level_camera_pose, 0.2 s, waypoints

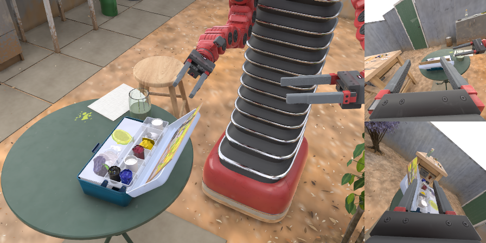R 8 532 755, -38 7 -92, -82 -49 30, 42. L 216 396 557, -99 13 11, 14 23 96, 80. Camera 741, 0 65 76, 100 0 0
R502633439462507408418451530042 L554599389401513511514523596080

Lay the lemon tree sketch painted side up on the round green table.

R513637436464502407419449530042
